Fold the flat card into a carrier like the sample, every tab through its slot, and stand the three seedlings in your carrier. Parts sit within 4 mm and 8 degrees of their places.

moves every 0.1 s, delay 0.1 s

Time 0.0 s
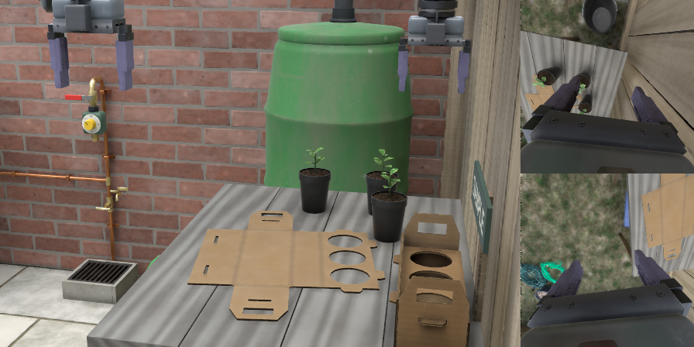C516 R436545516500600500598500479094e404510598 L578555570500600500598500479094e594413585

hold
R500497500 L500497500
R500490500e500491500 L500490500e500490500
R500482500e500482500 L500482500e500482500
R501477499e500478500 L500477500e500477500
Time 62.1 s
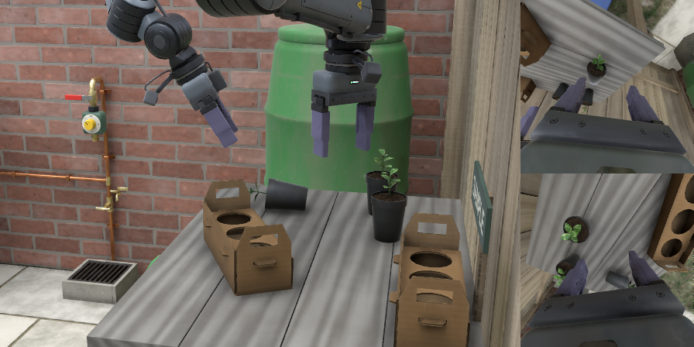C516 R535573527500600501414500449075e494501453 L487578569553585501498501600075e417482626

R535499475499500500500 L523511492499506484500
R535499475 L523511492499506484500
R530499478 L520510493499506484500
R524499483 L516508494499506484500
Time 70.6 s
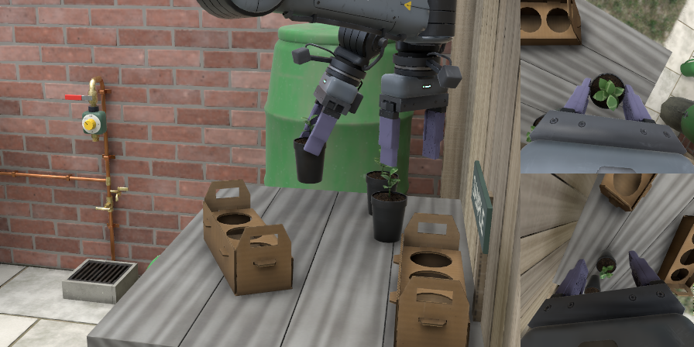C516 R557572511500600500414500449075e494502459 L519576551458591496490500599058e511480606

L479497457500487500500
L478499457499487500500
L478500458499487500500
L479500458500487500500
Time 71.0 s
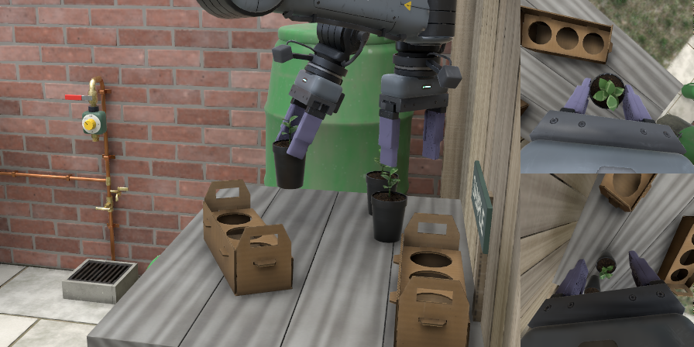C516 R557572511500600500414500449075e494502459 L510575533460591487470500595058e506486601

L478500457500487500500
L478499457500487500500
L478500458500487500500
L480501459499487500500e478514481
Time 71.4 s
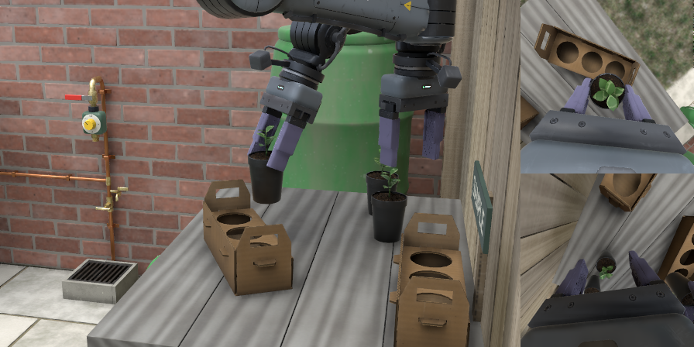C516 R557572511500600500414500449075e494502459 L500575514463591480451499587058e500491593

L484509468499487500500e469516484
L489519478500487500500e466515487
L494528490500492500500e471511489
L498531498e479507490
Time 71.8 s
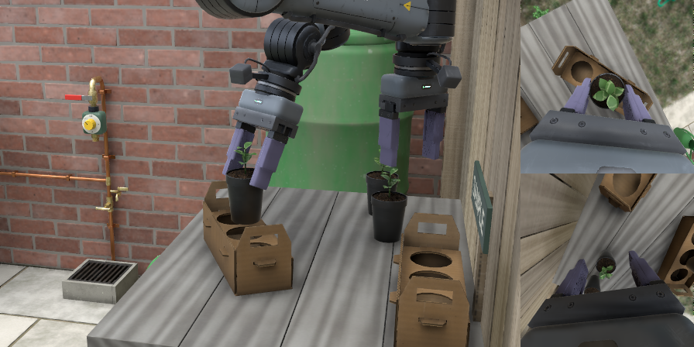C516 R557572511500600500414500449075e494502459 L493579499467591473435500576058e488497585

L501528501e485504491
L501522501500500499500e490503491
L500515500e495501494
L500509501
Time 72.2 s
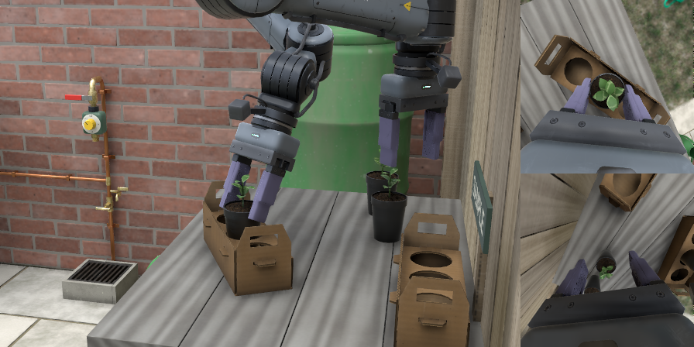C516 R557572511500600500414500449075e494502459 L492591499468590472433500575058e481499580

L500504500
L500501500
hold
hold
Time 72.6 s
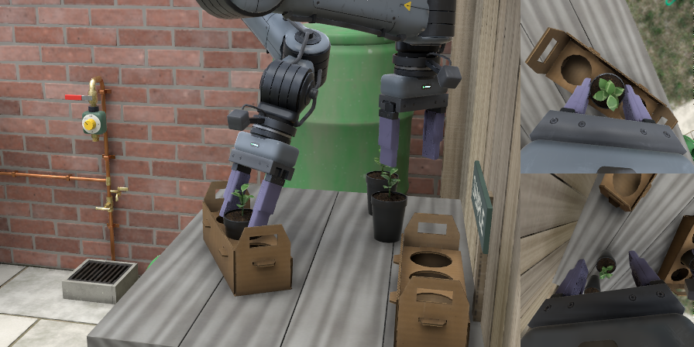C516 R557572511500600500414500449075e494502459 L492593499469591472433500575058e481499580

L500500500500500500514
hold
hold
hold
hold
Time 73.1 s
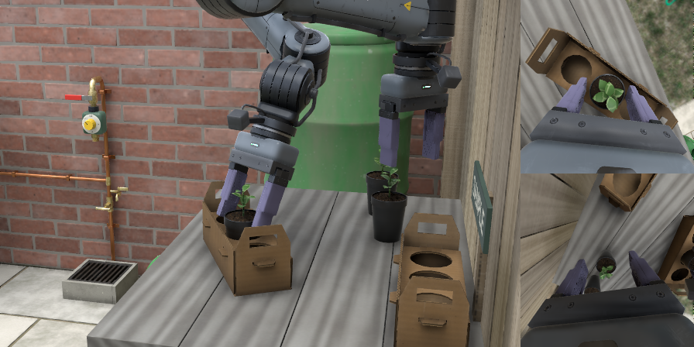C516 R557572511500600500414500449075e494502459 L492593499469591472433500575072e481499580

hold
R500501505 L500495500
R500501514 L500486500
R499502527 L500474501
R498503540 L499461501e479506502
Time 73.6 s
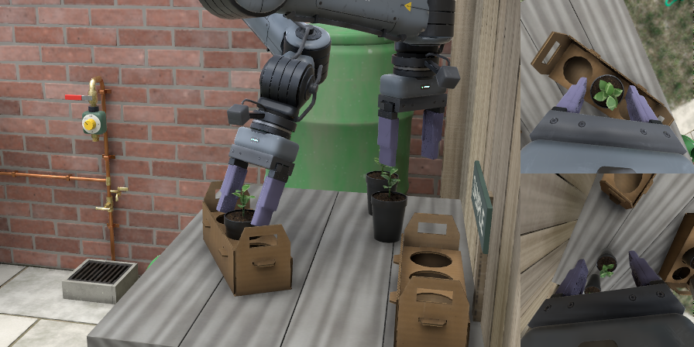C516 R557572514500600500414500449075e495502459 L493590499469591472433500575072e480500581

R498504547 L496460508501502499500e465508499
R498504549 L488471524503506496500e458507503
R498503550 L484484537505508493500e454505510
R498503550 L481494543505509492500e451503517
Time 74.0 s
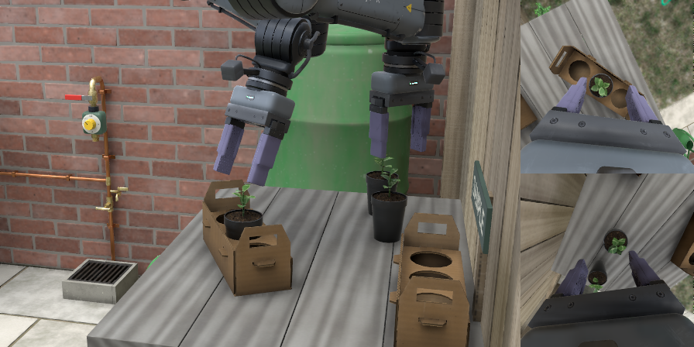C516 R556574533500600500414500449075e505503467 L490575503470592474436501577072e467502582

R497504545 L479498544505510492500e452500523
R498503537500499500500 L478499545505510492500e457496530
R499502526 L479499545505510492500e468493542
R500501515 L480499545505510491500
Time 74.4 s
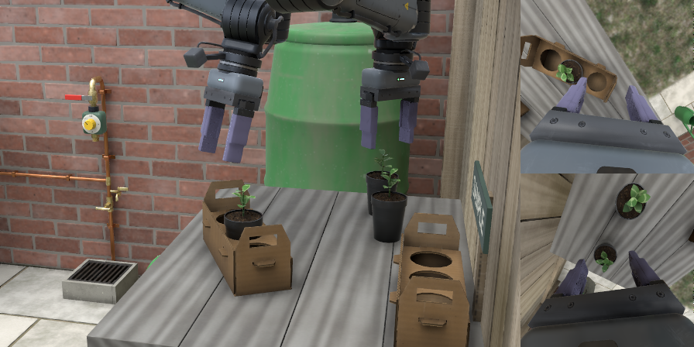C516 R555576553500600499414499448075e514501479 L482573522480597484448503585072e447502593

R500500506 L480499544505510491500
R500500501 L481499544505510492500
L482499539505510492500
L485499531504509492500
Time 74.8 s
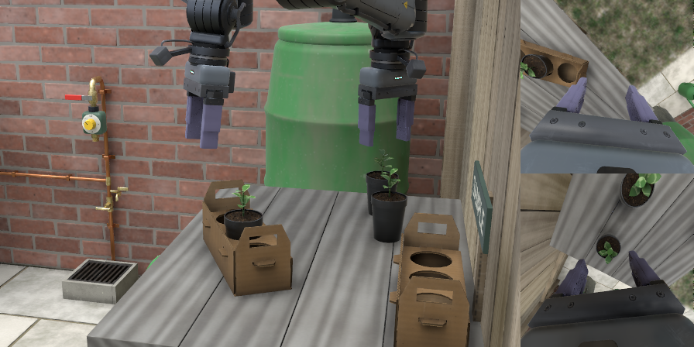C516 R555576557500600500414500448075e516501482 L473572542491599495462502593072e446496619

L490500523503507494500
L494500511502504497500
hold
hold
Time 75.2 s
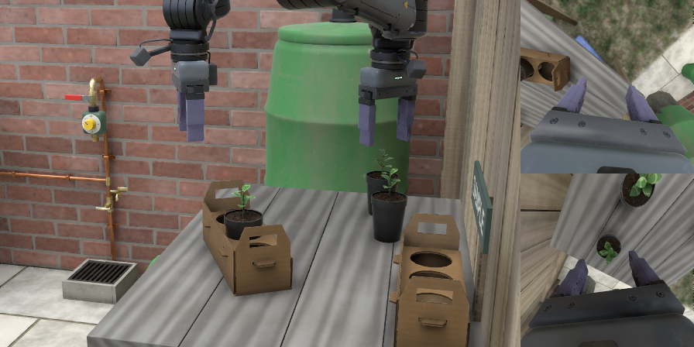C516 R555576557500600500414500448075e516501482 L468572553500600500472500596072e458488635

hold
R499511499
R498524497
R499532497
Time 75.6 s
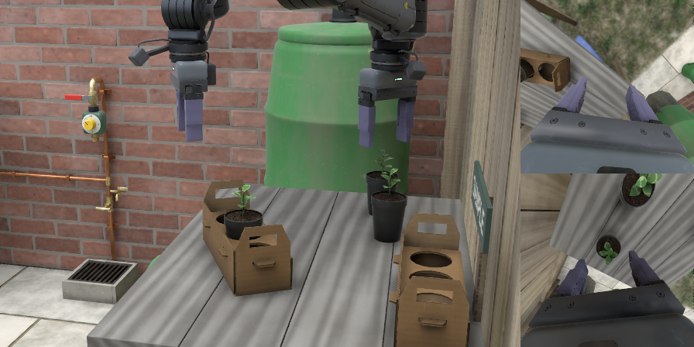C516 R555578557500600500415500448075e517500481 L468572552500600500472500596072e458488635

R500534498
R500526499
R500516500
hold
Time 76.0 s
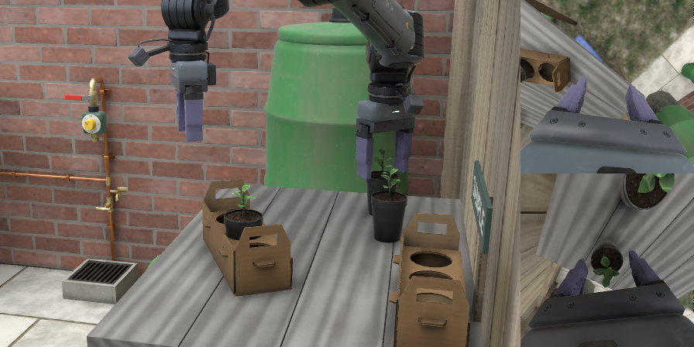C516 R555591555500600499414499448075e522499483 L468572552500600500472500596072e458488634

R500502500
hold
R500500500500500500480
R500499500
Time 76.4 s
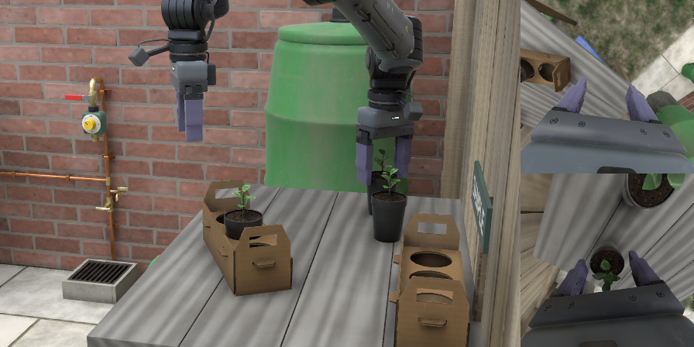C516 R555593555500600500414500448075e522499483 L468572552500600500472500596072e458488635

hold
hold
hold
hold
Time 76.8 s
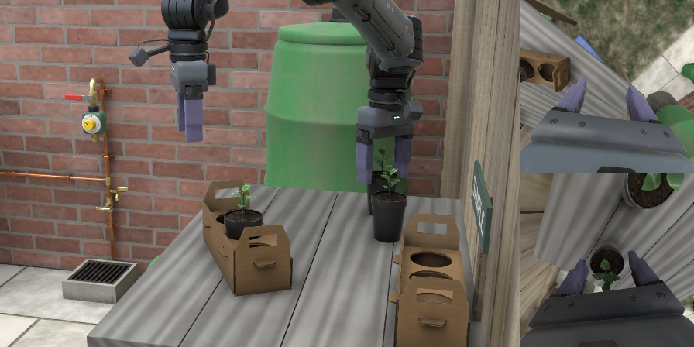C516 R555593555500600500414500448067e522499483 L468572552500600500472500596072e458488635

R499499500
R499493500
R499485499
R495473496500502500500
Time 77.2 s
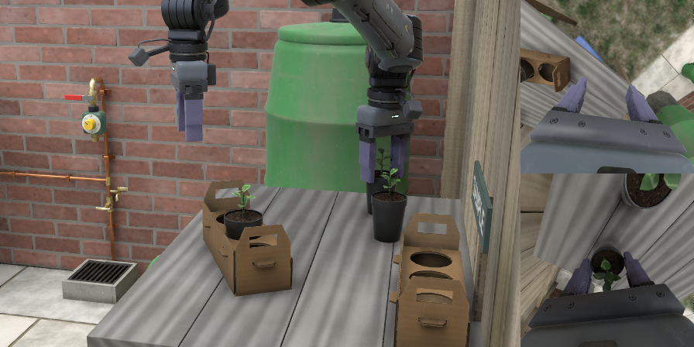C516 R555592555500600500414500448058e522499483 L468572552500600500472500596072e458488635

R489463492500503500500
R480465485500504500500
R473473479500504500500
R467484475499504500500
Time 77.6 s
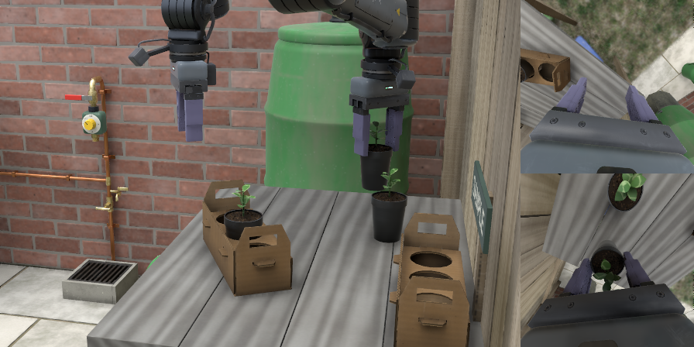C516 R550578552500600500412500452058e512502476 L468572552500600500472500596072e458488635

R465493473499504500500
R463498472500504500500
R463500471500504500500
R463500472500503501500
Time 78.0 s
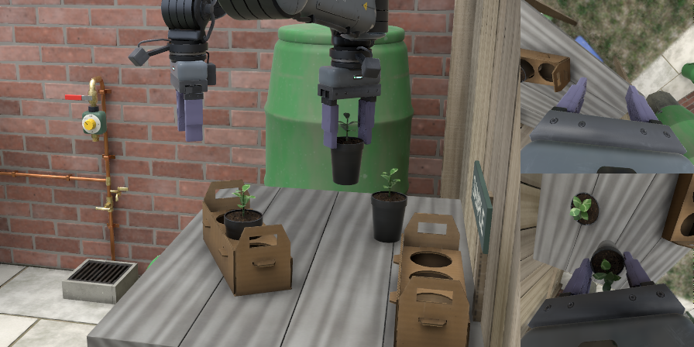C516 R534573540500600500410500457058e499503462 L468572552500600500472500596072e458488635

R463500473500503501500
R462501474500504500500
R462501475500504500500
R460500477500504500500
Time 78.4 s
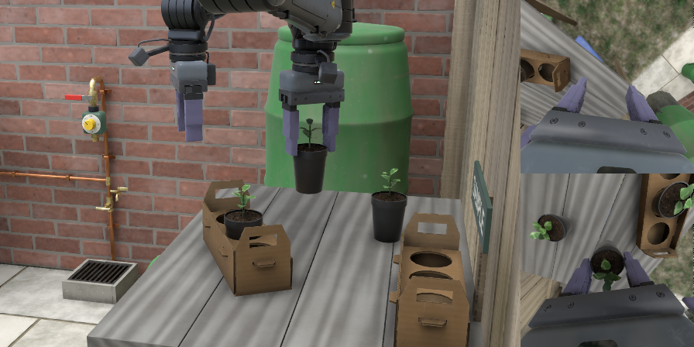C516 R518573528500600500407500462058e495499445 L468572552500600500472500596072e458488635

R457500481500503500500
R457500484500503500500
R459501487500504501500
R467510490500504501500
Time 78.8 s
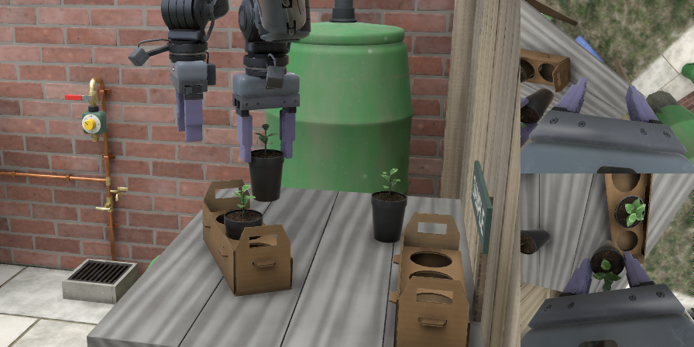C516 R500573519501600500405501467058e504494433 L468572552500600500472500596072e458488635

R477521494500503500500
R490528497500502500500
R497530499
R499526500
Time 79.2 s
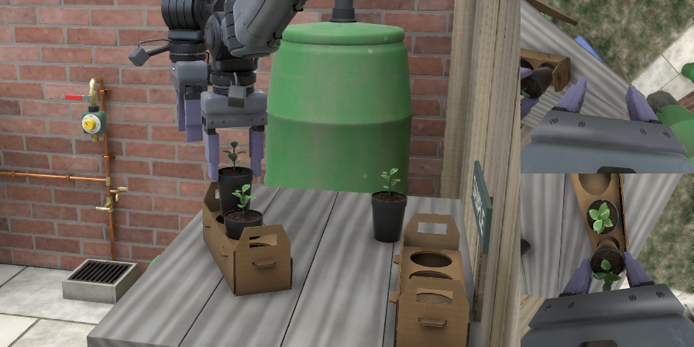C516 R489582516500600500404500472058e511494435 L468572552500600500472500596072e458488634

R500521500
R500514501
R500508500
hold
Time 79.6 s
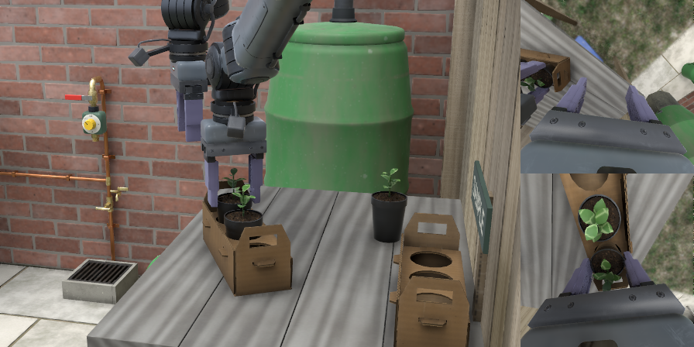C516 R489591516500600500404500472058e512496438 L468572552500600500472500596072e458488634

R500501500
hold
hold
R500500500500500500517
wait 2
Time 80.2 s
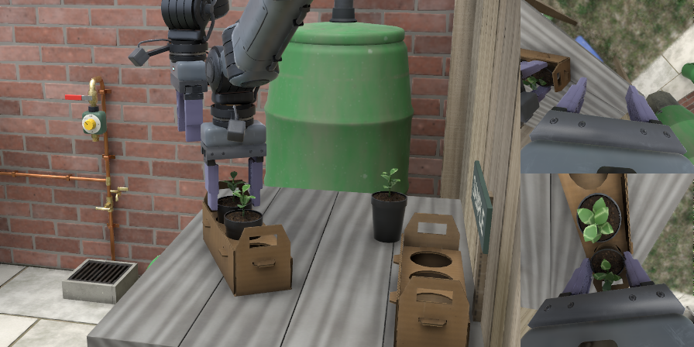C516 R489592516500600500404500472058e511496439 L468572552500600500472500596072e458488634

hold
hold
hold
R501499500
R500491500
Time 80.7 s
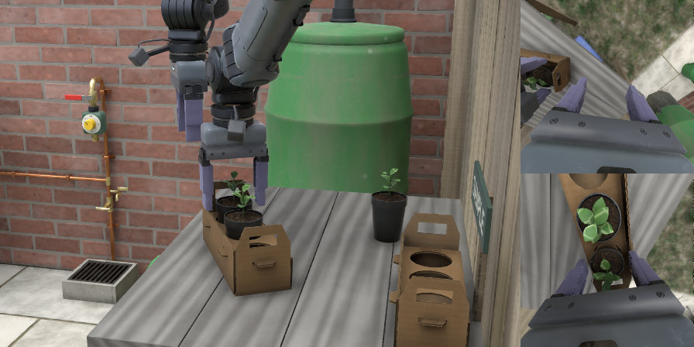C516 R489592516500600500404500472075e511496439 L468572552500600500472500596072e458488635

R500481500
R501469500
R504463501
R517470503
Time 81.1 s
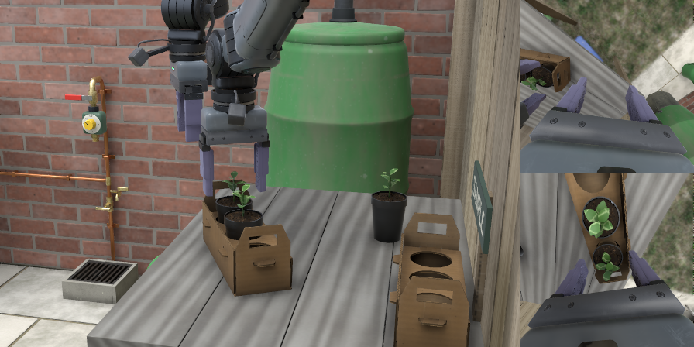C516 R489584516500600500404500472075e511494435 L468572552500600500472500596072e458488635

R531481505
R540492506
R542498506
R543501506
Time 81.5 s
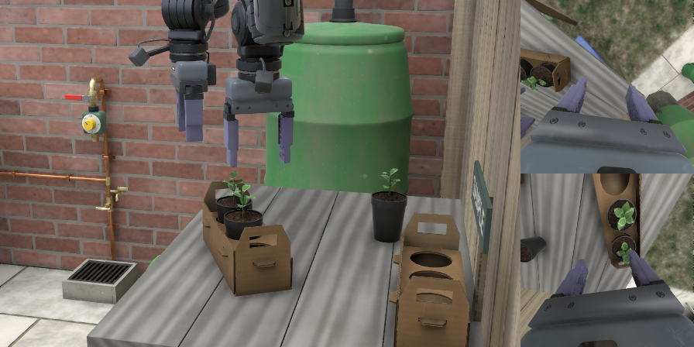C516 R501575518500600500404500472075e502494432 L468572552500600500472500596072e458488635

R544501506
R544501506
R544501506
R544501506
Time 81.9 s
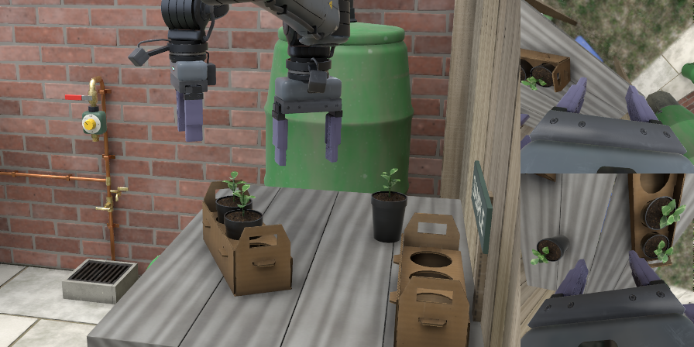C516 R520575521500600500404500472075e493497440 L468572552500600500472500596072e458488634

R544501506
R543501506
R542500506
R536500506
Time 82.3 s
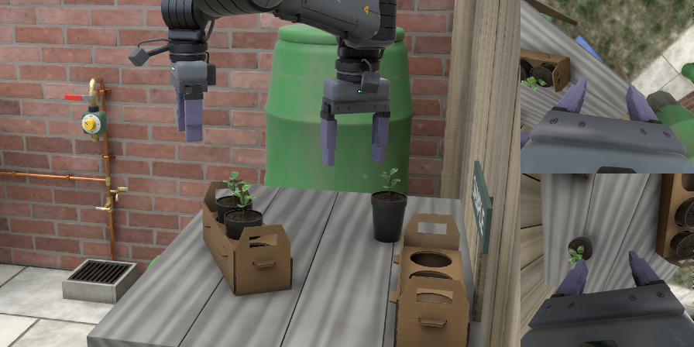C516 R539576523500600500404500472075e494501452 L468572552500600500472500596072e458488634

R528500504
R517500502
R508500501
hold
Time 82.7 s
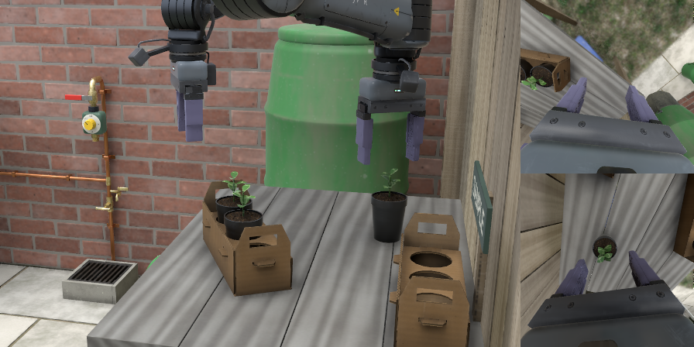C516 R552576525500600500404500472075e500502460 L468572552500600500472500596072e458488634

hold
R500500500
hold
R500502500
R500512501
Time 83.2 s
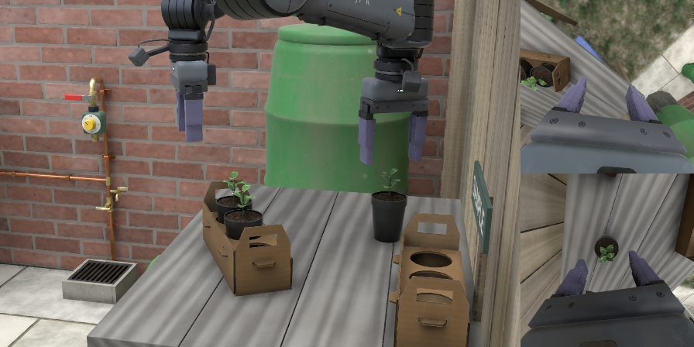C516 R552576525500600500404500472075e500502460 L468572552500600500472500596072e458488634

R501523501
R501531500
R500534500
R500527500
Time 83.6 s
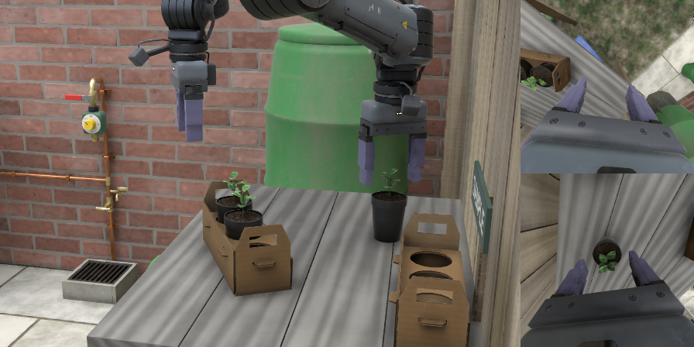C516 R553587525500600500404500472075e507502457 L468572552500600500472500596072e458488635

R500515499
R500506500
hold
hold
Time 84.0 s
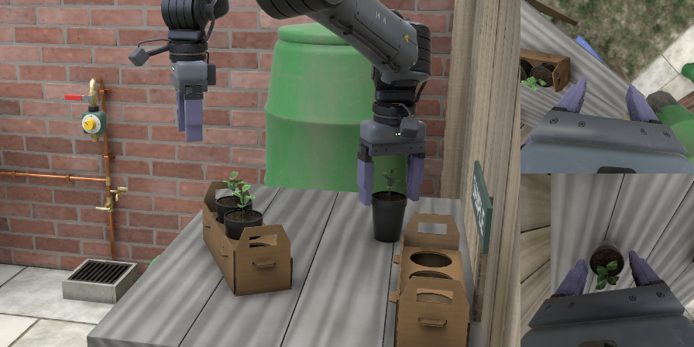C516 R553593525500600500404500472075e511501457 L468572552500600500472500596072e458488634

R500500500500500500480
hold
hold
hold
hold
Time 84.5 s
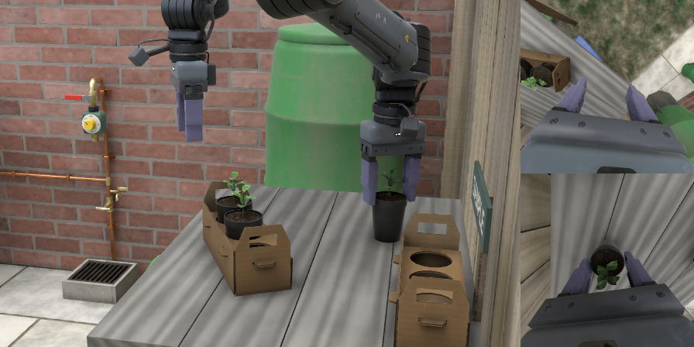C516 R553593525500600500404500472058e511501457 L468572552500600500472500596072e458488635

hold
R500498500
R500492500
R499484499
R494472495
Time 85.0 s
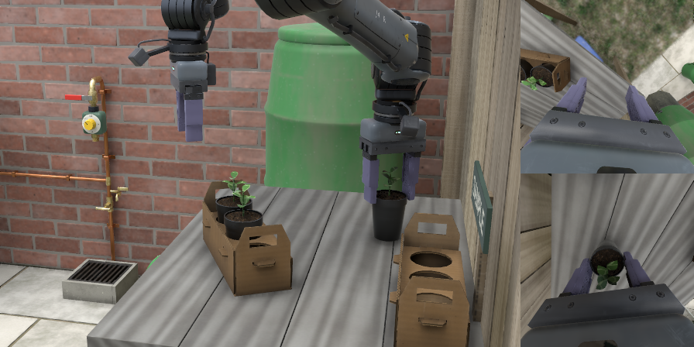C516 R553592525500600500404500472058e510501457 L468572552500600500472500596072e458488635

R489462490
R482465480
R476474472
R471485466
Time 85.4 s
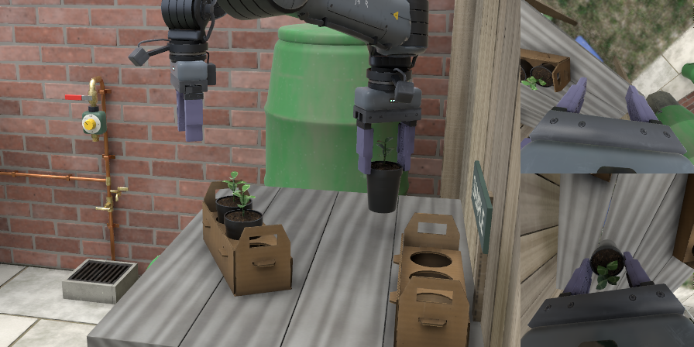C516 R548577521500600500404500472058e498501454 L468572552500600500472500596072e458488635

R469493465
R468498464
R467500464
R466501465
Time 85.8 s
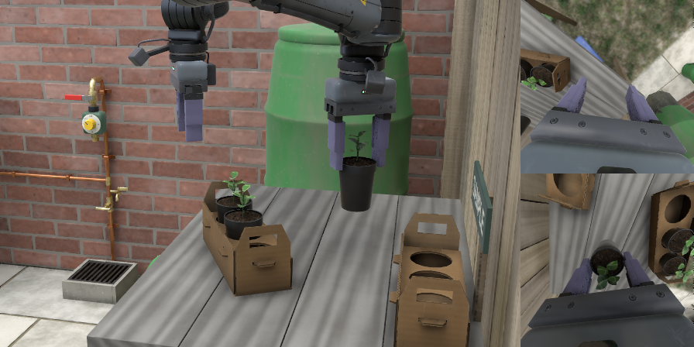C516 R535573505500600500404500472058e485496439 L468572552500600500472500596072e458488635

R465500468e499471452
R462500472e505468454
R459500476e514468458
R457500481e520471465
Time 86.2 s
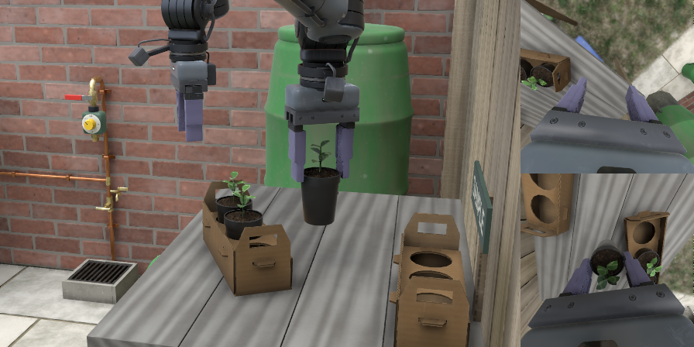C516 R519573491500600500404500472058e485483418 L468572552500600500472500596072e458488635

R457502485e520478475
R466511489
R478520493
R489527497
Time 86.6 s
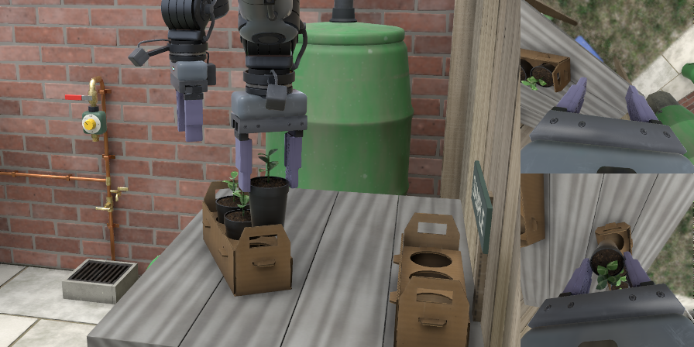C516 R501575484500600500404500472058e493474407 L468572552500600500472500596072e458489635

R496530500
R500527501
R501521500
R500514499
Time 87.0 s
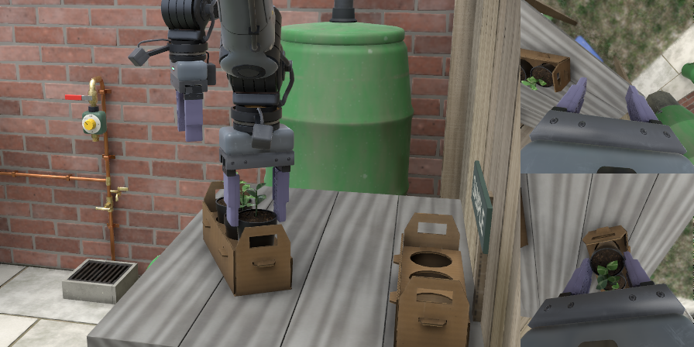C516 R499588484500600500404500472058e493479411 L468572552500600500472500596072e458489634

R500508500
R500503501
hold
R500500500
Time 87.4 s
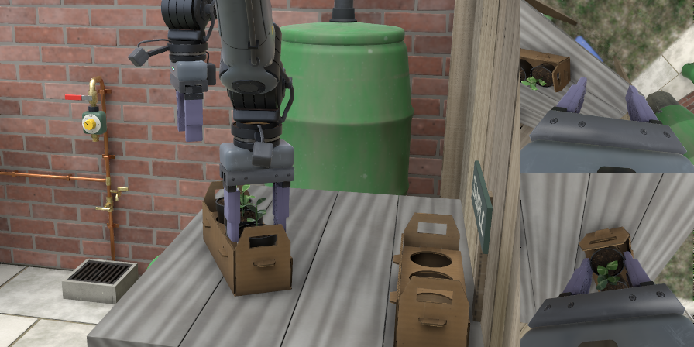C516 R498592483500600500404500472058e493480413 L468572552500600500472500596072e458489634

hold
R500500500500500500517
hold
hold
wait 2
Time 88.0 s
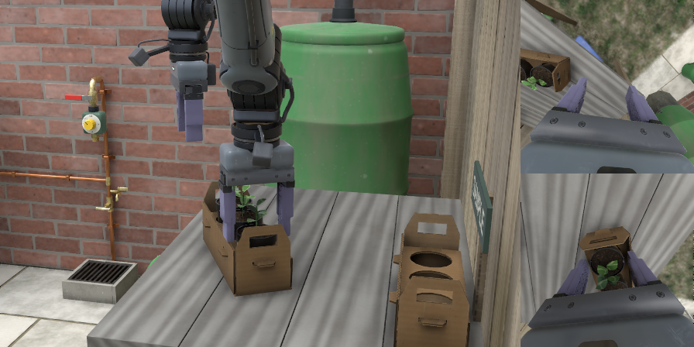C516 R499592484500600500404500472075e493481413 L468572552500600500472500596072e458489634

hold
R500498499
R500490500
R500480500
R500469500
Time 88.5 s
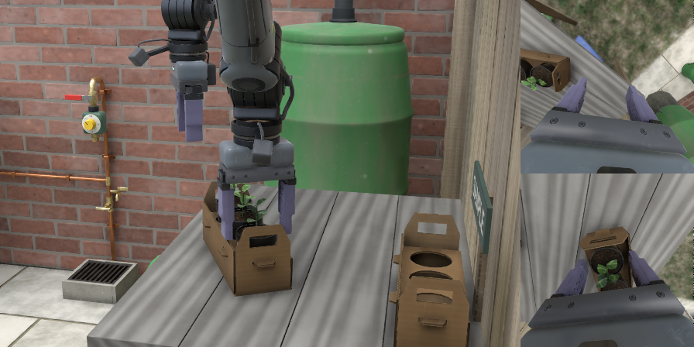C516 R498590483500600500404500472075e493480412 L468572552500600500472500596072e458489635

R501460500
R500456500
R500457500
R500464500
